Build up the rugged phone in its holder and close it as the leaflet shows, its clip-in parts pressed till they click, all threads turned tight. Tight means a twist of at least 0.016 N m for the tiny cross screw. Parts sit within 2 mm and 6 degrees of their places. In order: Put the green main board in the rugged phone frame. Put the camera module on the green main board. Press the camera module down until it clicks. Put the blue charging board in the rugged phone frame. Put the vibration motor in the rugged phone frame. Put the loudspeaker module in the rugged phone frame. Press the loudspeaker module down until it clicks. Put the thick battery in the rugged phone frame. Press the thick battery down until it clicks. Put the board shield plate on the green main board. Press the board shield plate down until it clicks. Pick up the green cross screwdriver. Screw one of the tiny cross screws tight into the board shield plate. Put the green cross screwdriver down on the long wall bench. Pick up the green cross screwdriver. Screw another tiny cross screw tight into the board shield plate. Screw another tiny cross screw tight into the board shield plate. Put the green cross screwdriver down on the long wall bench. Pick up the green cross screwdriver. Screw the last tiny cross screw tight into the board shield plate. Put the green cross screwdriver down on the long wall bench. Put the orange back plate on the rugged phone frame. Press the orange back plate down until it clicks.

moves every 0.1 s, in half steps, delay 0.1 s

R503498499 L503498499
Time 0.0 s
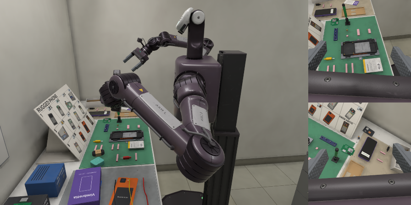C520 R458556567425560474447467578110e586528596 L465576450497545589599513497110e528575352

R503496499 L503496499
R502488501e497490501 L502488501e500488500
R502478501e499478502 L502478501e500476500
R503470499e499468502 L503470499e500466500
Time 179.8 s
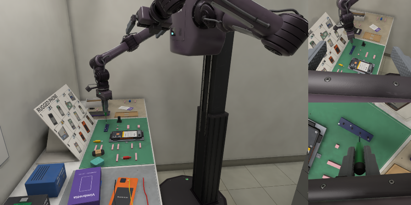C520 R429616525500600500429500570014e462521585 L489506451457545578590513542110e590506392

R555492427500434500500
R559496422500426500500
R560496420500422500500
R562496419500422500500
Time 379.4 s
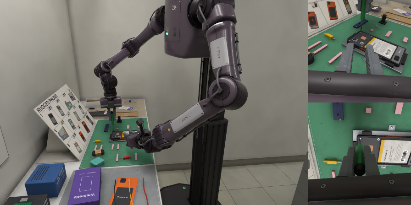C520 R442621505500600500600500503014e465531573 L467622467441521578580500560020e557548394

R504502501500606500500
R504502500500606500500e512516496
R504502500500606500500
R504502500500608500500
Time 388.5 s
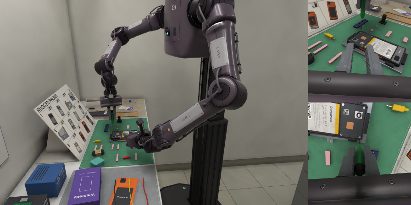C520 R442619503500600500406500466014e450511566 L467622467441521578580500560020e557548394

R502506501
R502506501
R502506501
R502504501
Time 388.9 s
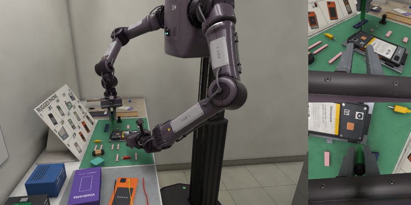C520 R442621503500600500406500465014e450511565 L466622467441521578580500560020e557548394

R502502501
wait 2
R502502501500540500500
R500502500500582500500
R500502500500594500500
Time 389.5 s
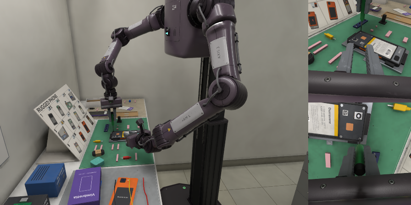C520 R442621503500600500401500486014e451514566 L467622467441521578580500560020e557548394

R499502502500596500500e509516505
R499502504498596499500
R499502504498592499500
R499502502500570500500
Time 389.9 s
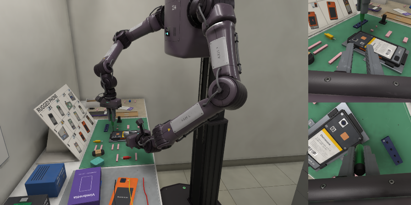C520 R441621503500600500416500555014e454517568 L466622467441521578580500560020e557548394

R501502503500548500500
R501502503500540500500
R501502503500538500500
R501502503500536500500
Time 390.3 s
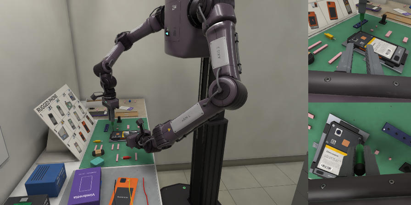C520 R441621504500600500443500582014e455519569 L467622467441521578580500560020e557548394

R504502501499536502500
R504502501499538502500
R502502501500538500500
R499502502499536497500
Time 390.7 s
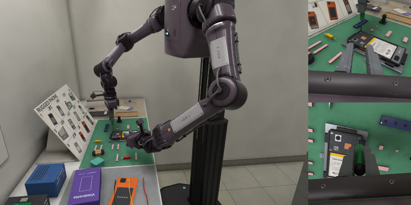C520 R441621504499600500464499593014e456520569 L467622467441521578580500560020e557548394

R501502503498536499500
R503502503500538500500
R503502503500536500500
R502498501500492500500
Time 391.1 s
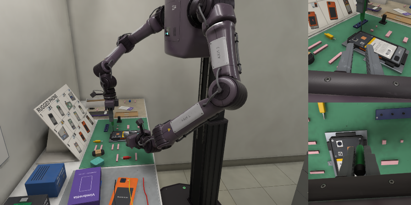C520 R440621504500600500494500600014e458522570 L466622467441521578580500560020e557548394

hold
hold
hold
hold
R503494499500496500500
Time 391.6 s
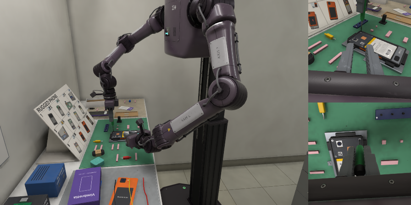C520 R440621504500600500487500599014e457522570 L466622467441521578580500560020e557548394

R503488499500494500500
R503482499500496500500
R503480499
R502486501
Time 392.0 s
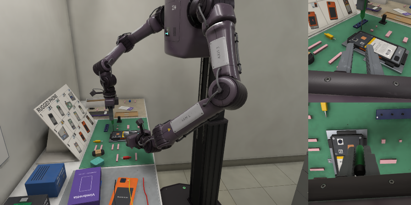C520 R440619504500600500484500599014e457521570 L467622467441521578580500560020e557548394

hold
R502502501
R503506499
hold
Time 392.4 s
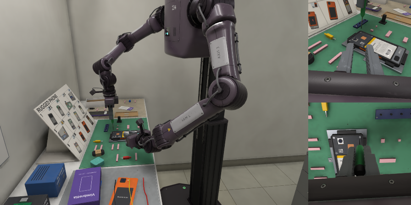C520 R440618504500600500484500599014e457521570 L466622468441521578580500560020e557548394

R502500501
hold
hold
R505480504499500504500
R504462508
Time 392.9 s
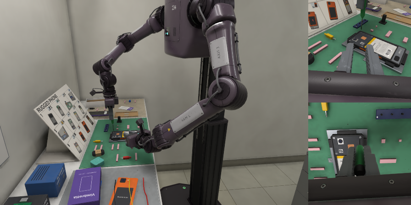C520 R441617504499600500484500599014e457520571 L466622467441521578580500560020e557548394

R505464527499500504500
R504478551
R503488572
R503494584
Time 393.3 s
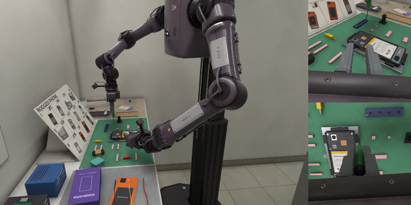C520 R441612514497600499484500599014e460515582 L467622467441521578580500560020e557548394

R503496589
R505498589
R505500589
R504502587
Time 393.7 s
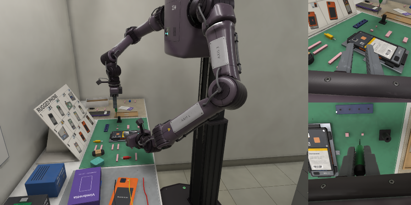C520 R442611534497600499484500599014e469508596 L466622468441521578580500560020e557548394

R502502573
R504506559
R502510535
R502512511
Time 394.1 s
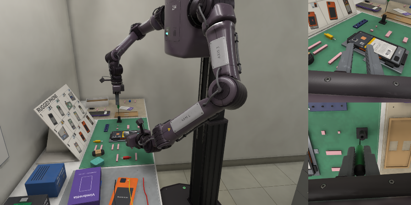C520 R442613547497600499484500599014e475504602 L466622468441521578580500560020e557548394

R502506501
hold
hold
R503498499
hold
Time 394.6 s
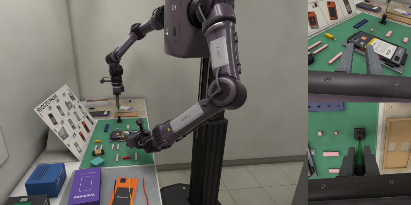C520 R442614548497600499484500599014e475504602 L466622468441521578580500560020e557548394

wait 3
R503498497
hold
R503498497
hold
